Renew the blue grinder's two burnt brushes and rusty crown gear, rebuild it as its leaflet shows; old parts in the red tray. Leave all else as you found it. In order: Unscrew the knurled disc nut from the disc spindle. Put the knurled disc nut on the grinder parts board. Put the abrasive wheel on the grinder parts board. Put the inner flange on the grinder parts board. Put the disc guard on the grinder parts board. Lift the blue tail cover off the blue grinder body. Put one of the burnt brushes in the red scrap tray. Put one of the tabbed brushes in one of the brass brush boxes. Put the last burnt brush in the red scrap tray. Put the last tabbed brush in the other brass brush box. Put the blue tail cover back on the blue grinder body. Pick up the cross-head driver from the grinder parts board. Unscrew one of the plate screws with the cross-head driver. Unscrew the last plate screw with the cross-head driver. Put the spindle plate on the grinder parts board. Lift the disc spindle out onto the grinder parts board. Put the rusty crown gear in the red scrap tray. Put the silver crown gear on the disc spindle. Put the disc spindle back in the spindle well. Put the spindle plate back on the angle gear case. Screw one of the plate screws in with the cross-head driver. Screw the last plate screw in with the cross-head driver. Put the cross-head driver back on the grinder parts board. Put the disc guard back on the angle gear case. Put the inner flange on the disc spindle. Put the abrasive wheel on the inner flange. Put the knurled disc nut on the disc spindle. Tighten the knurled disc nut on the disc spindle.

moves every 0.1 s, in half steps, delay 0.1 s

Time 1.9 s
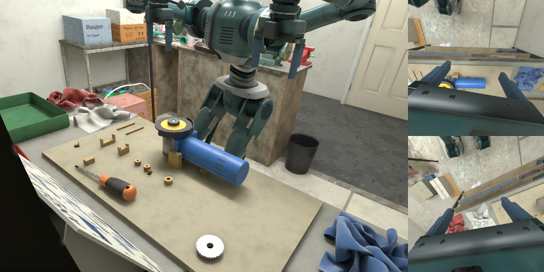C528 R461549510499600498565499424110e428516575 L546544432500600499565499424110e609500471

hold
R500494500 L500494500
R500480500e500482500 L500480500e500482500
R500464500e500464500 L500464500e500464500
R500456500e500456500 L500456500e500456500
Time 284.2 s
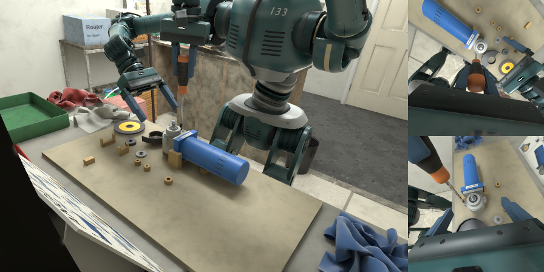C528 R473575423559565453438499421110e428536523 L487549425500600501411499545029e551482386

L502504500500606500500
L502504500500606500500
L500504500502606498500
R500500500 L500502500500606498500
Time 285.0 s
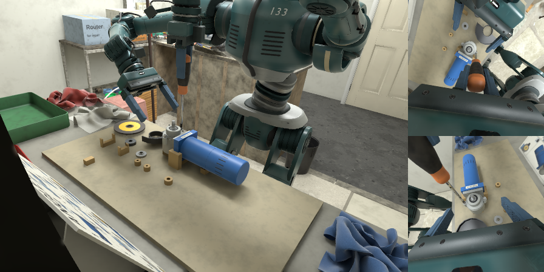C528 R473575423559565453438499421110e428536523 L487549425501600500548500588029e548494381

L502502500500606500500
L502502500500606500500
L502502500500606498500
L500502500500606498500
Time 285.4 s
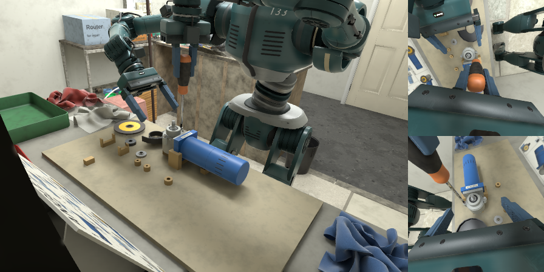C528 R473575423559565453438499421110e428536523 L488549426500600499597500526029e547499379

L502502500500604498500
L502502500500606498500
L500502500500606498500e494512501
L500502500500606498500
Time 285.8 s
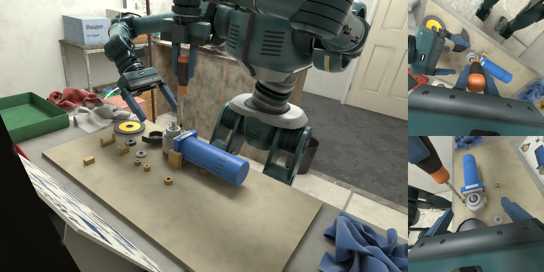C528 R473575423559565453438499421110e428536523 L488549425499600499586500449029e547503379

L500502500500606498500
L502502500500606498500
L502502500500606498500
L502502500500606498500
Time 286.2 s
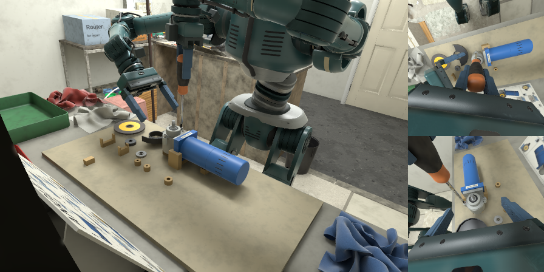C528 R473575423559565453438499421110e428536523 L488549425498600499523499403029e546506378

L502502500500598498500
L502502500500562498500
hold
hold
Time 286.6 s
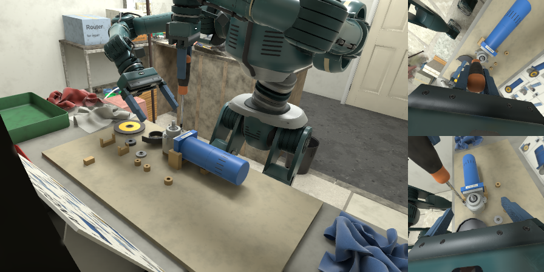C528 R473575423559565453438499421110e428536523 L488549425498600500476499403029e545508378

hold
L500492500500500498500
L500486500500492498500
L500486500500454498500
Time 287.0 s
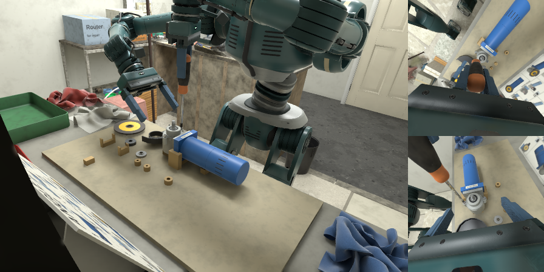C528 R473575423559565453438499421110e428536523 L488548425499600500476499403029e545508378

L500494500500416500500
L500498500500398500500e508480499
L500500498500394500500
L500498500500394500500
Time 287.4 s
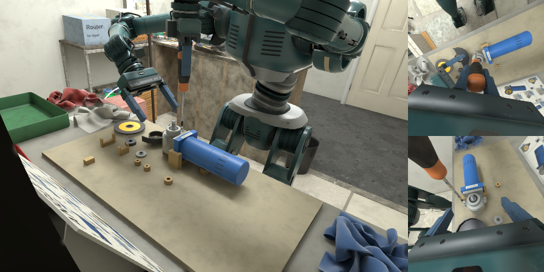C528 R473575423559565453438499421110e428536523 L488547425500600499546499411029e546504379

L500500500500394500500
L500500500500394502500
L500500500500394500500
L500500500500394500500
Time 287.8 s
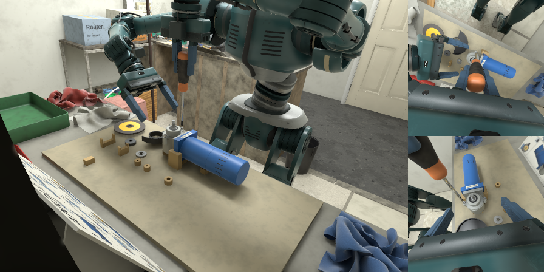C528 R473575423559565453438499421110e428536523 L488547425501600499596499472029e547501379

L498500502500396500500e505474505
L500500500500396500500
L500498500500394500500
L500498500500394500500
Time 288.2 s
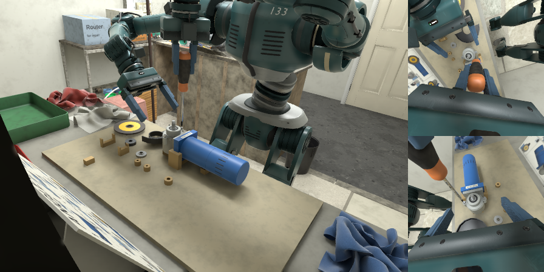C528 R473575423559565453438499421110e428536523 L488547426501600500587499549029e548496380

L498500500498394500500
L500500500500394500500
L502500500500394500500
L500498500500394500500
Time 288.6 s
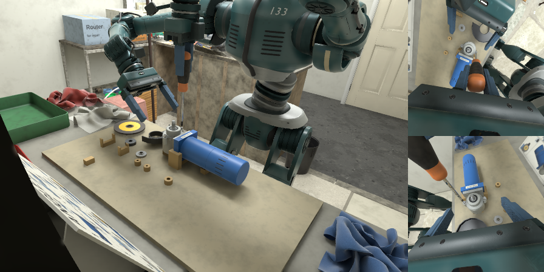C528 R473575423559565453438499421110e428536523 L487547425501600501525499597029e549491382

L500500500500394500500e506468513
L498498500498394500500
L498498500498396500500
L500500500500394500500
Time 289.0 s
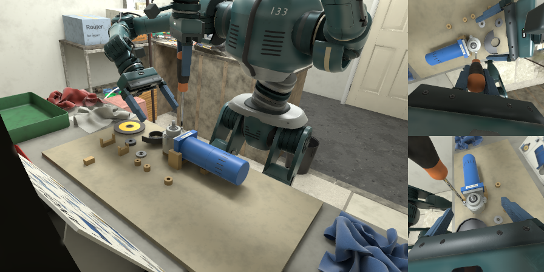C528 R473575423559565453438499421110e428536523 L487547425501600501448500585029e550484385

L500500500500394500500
L500498500500394500500
L500498500500402500500
L500500500500440500500
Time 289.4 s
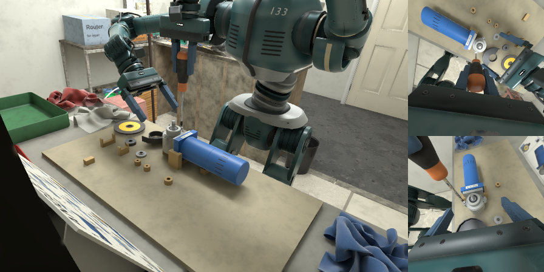C528 R473575423559565453438499421110e428536523 L487547425500600501403500523029e551479388

L500500500500478500500
hold
hold
L500502498
L500506498
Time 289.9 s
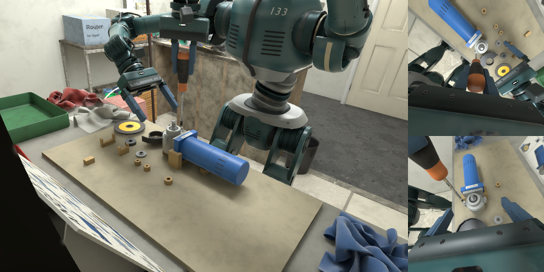C528 R473575423559565453438499421110e428536523 L487547425500600501401499514029e551478388

L502510500
L502512500500508500500
L500508500500544500500
L500504500500584500500
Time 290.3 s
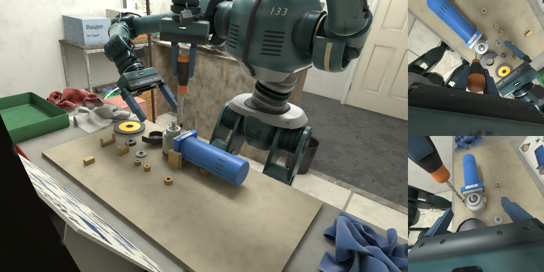C528 R473575423559565453438499421110e428536523 L488549425499600501401499516029e551479388

L500504500500604500500
L502504498500606500500e496526486
L502504498500606500500
L500504500500608500500
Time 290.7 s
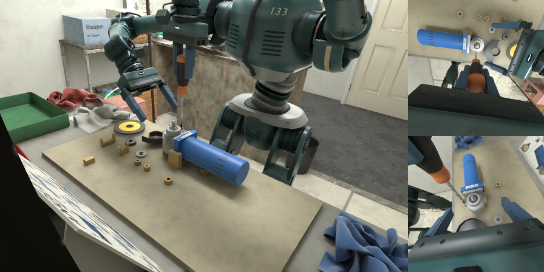C528 R473575423559565453438499421110e428536523 L487549425500600501443499582029e550486384

L500502500500608500500
L500502500500606500500
L502502500500606500500
L502502500500606500500
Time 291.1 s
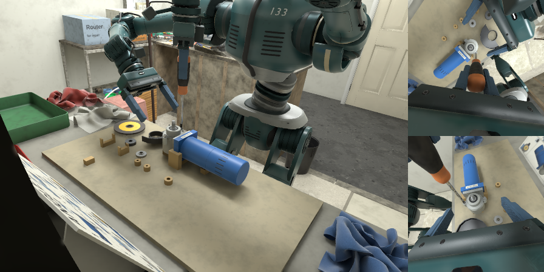C528 R473575423559565453438499421110e428536523 L487549425501600501510499600029e549491382

L502502498500606498500
L502502498500606498500e495518495
L502502500500606498500
L502502500498606498500
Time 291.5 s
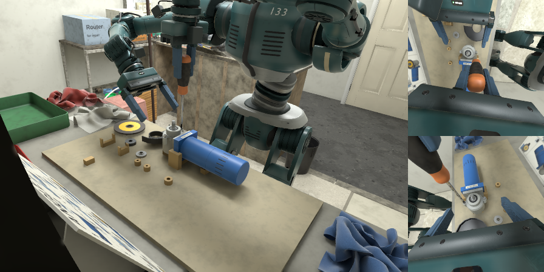C528 R473575423559565453438499421110e428536523 L488549425501600500584499554029e548497380

L502502500498606498500
L502502500500606498500
L502502500500606498500
L502502500500606498500
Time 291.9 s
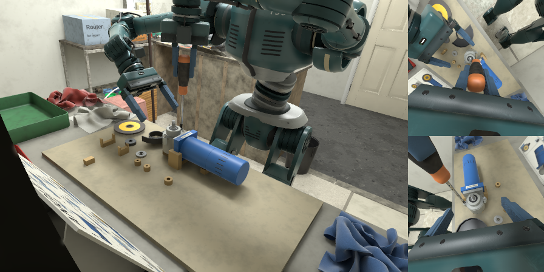C528 R473575423559565453438499421110e428536523 L488549425500600499597500477029e547502379

L502502500500606498500
L500502500500606498500e496510501
L500502500500606498500
L500502500498606498500
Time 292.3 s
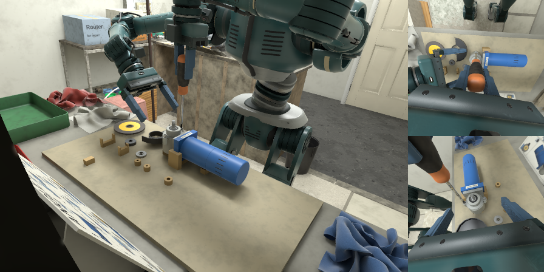C528 R473575423559565453438499421110e428536523 L488549425499600499551500414029e546505378

L502502500498606498500
L502502498500598498500
L502502498500562498500
hold
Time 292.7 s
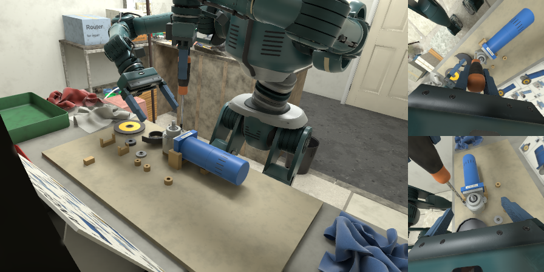C528 R473575423559565453438499421110e428536523 L488549425498600500479500402029e546508378

hold
L500502500498500498500
hold
L500494500
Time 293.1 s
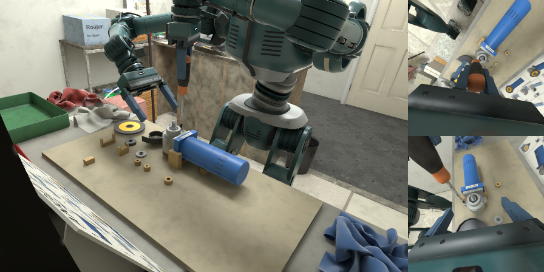C528 R473575423559565453438499421110e428536523 L488549425498600500475499403029e546508378

L500486498500492498500
L502486498500454498500
L500494502500416500500
L498498500500398500500
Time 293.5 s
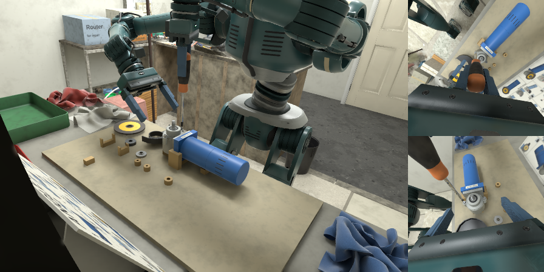C528 R473575423559565453438499421110e428536523 L488547425499600499499499400029e546505379

L498498500500394500500
L500500500500394500500e506478501
L500500500500394500500
L500498500500396500500
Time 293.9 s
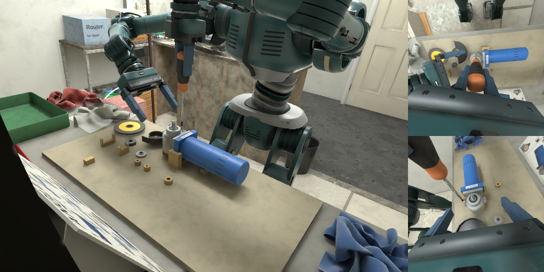C528 R473575423559565453438499421110e428536523 L488547425500600499571499429029e546501379

L500500500500394502500
L500500500500394500500
L500500500500394500500
L500498500500394500500
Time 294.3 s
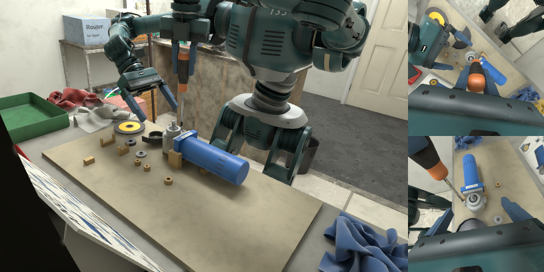C528 R473575423559565453438499421110e428536523 L488547425501600499600499501029e547498380

L502500500500394500500e507472507
L502498502500394500500
L500498502500394500500
L500500500500394500500
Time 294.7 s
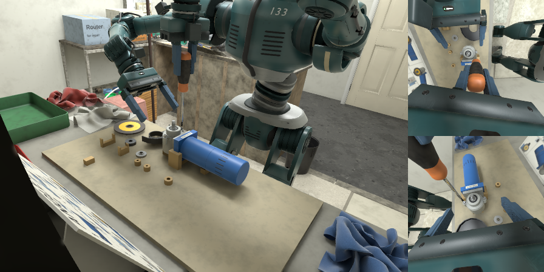C528 R473575423559565453438499421110e428536523 L488547425501600500568499573029e549492381

L500500500500394500500
L500500500498394500500
L498498500498394500500
L498500500500396500500
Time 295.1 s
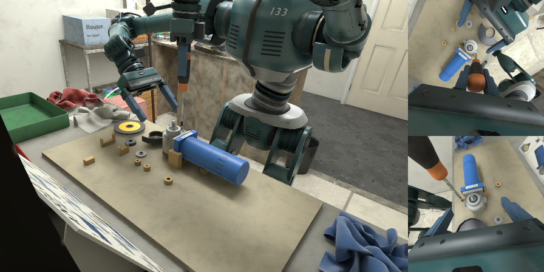C528 R473575423559565453438499421110e428536523 L488547425501600500495500600029e550487383

L500500500500396500500e506468515
L500498500500394500500
L500498500500394500500
L500500500500394500500
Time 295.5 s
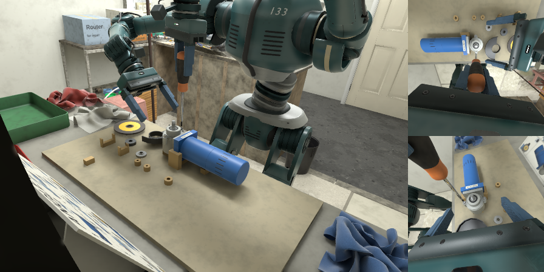C528 R473575423559565453438499421110e428536523 L488547425500600501425500566029e551481387

L500500500500402500500
L500500500500440500500
L500498500500480500500
L500500500500496500500
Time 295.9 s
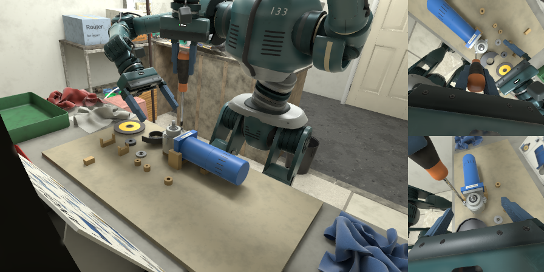C528 R473575423559565453438499421110e428536523 L488547425500600501401499516029e552477389

hold
hold
L500502500
L500504500
L500508500
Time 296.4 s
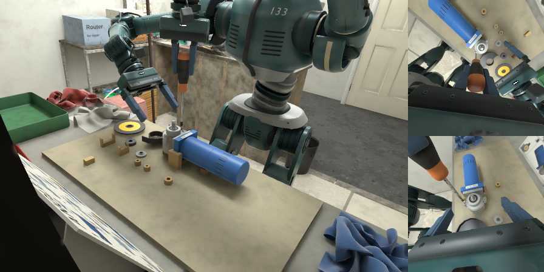C528 R473575423559565453438499421110e428536523 L488547425500600501401499514029e552477389

L500512500500508500500
L500508500500544500500
L500504498500584500500
L500502498500602500500
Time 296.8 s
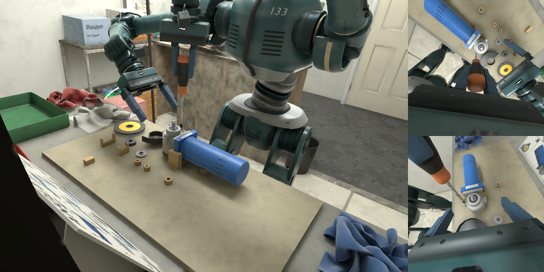C528 R473575423559565453438499421110e428536523 L487549425500600501407499537029e551481387

L500502498500606500500e496526486
L500502498500606500500
L500502500500604500500
L500502500500604500500
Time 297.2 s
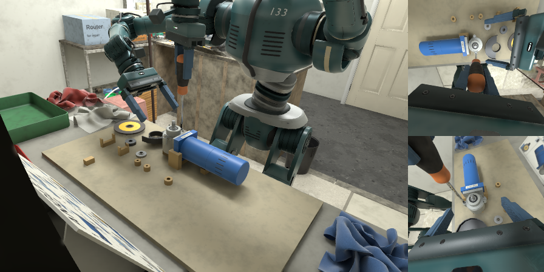C528 R473575423559565453438499421110e428536523 L487549425501600501461499592029e550487384

L502502500500606500500
L502504498500606500500
L500504498500606500500
L500504498500606500500e495520493
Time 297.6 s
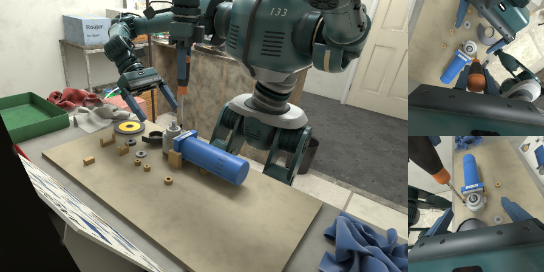C528 R473575423559565453438499421110e428536523 L487549425501600500539499592029e549493381

L500504498500606500500
L500504498500606500500
L500504498500606500500
L500504498500606500500
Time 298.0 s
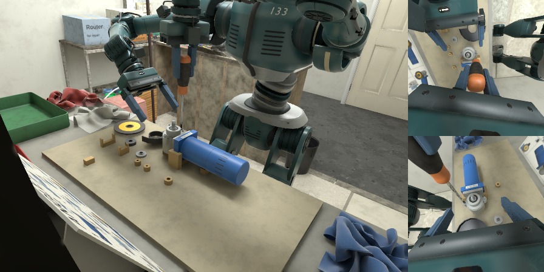C528 R473575423559565453438499421110e428536523 L488549425501600500594499535029e548497380

L502504500498604500500
L502504500498604500500
L500504500500606498500
L500504498500606498500
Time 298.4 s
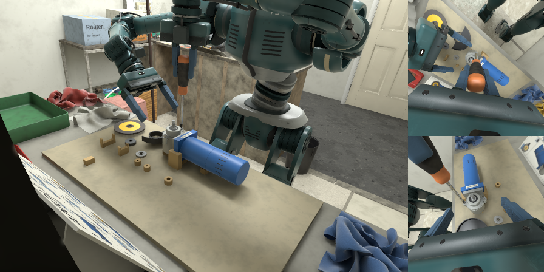C528 R473575423559565453438499421110e428536523 L488549425500600499591500458029e547502379

L500504500500606498500e496510501
L500504500500606500500
L500504500498606500500
L500504500498606498500
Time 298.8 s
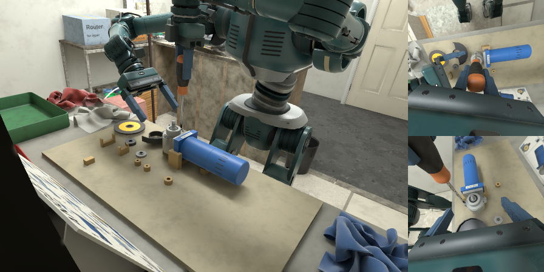C528 R473575423559565453438499421110e428536523 L488549425499600499542500409029e546504379

L500504498500598498500
L502504498500562500500
hold
hold
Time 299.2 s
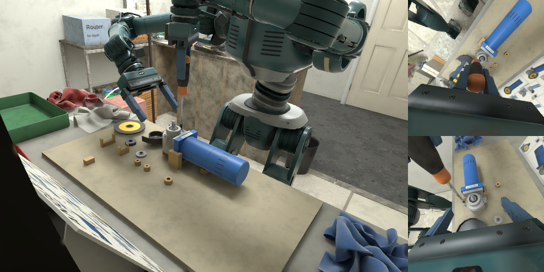C528 R473575423559565453438499421110e428536523 L488549425498600500476500403029e546507378

hold
L500494498
L500486498498492498500
L500488498498456498500
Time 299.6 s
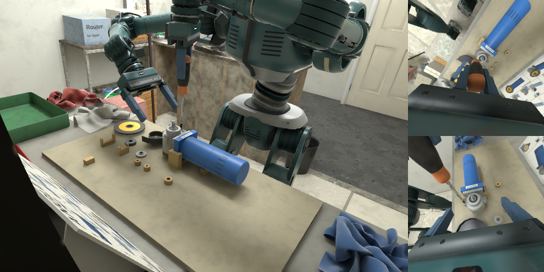C528 R473575423559565453438499421110e428536523 L488548424499600500478499403029e546506379

L500494502500416500500
L500498500500396500500
L500500500500394500500
L500500500500394500500e506478501
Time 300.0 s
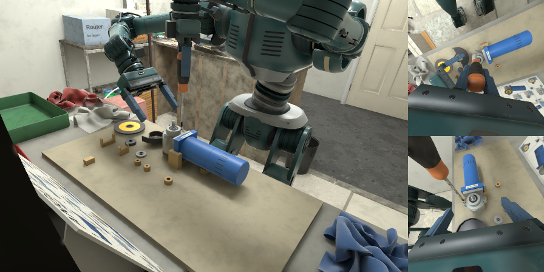C528 R473575423559565453438499421110e428536523 L488547425500600499547499412029e546503379

L500498500500396502500
L500500500500396502500
L500500502500394500500
L500500502500394500500
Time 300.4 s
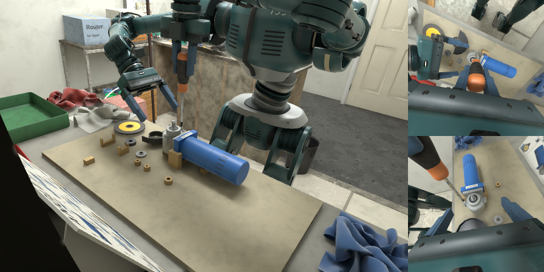C528 R473575423559565453438499421110e428536523 L488547425500600499596499472029e547499379

L498500502500394500500
L500500500500394500500e507472507
L500500500500394500500
L500498500500394500500
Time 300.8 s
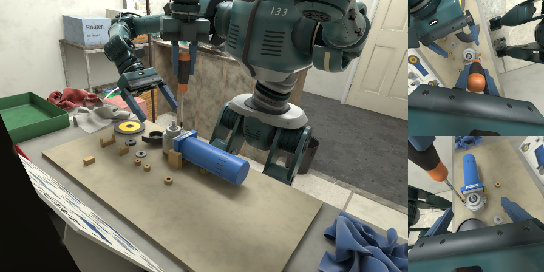C528 R473575423559565453438499421110e428536523 L487547425501600499587499549029e548494381

L500498500500394500500
L500498500500394502500
L500500500500396500500
L500500500500394500500
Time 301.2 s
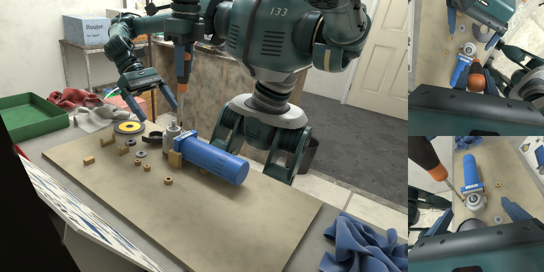C528 R473575423559565453438499421110e428536523 L487547425501600501525499597029e549489382

L500500500500394500500
L500498500500394500500e506466515
L500500500500394500500
L500500500500394500500
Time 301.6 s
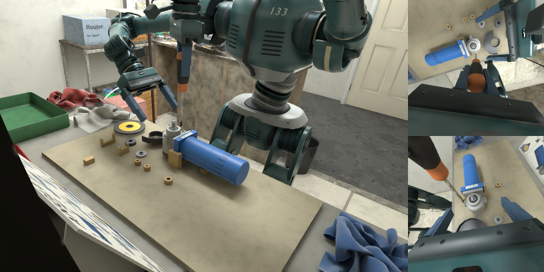C528 R473575423559565453438499421110e428536523 L487547425501600501456499590029e550484384

L500500500500396500500
L500498498500394500500
L500498500500402500500
L500498500500438500500
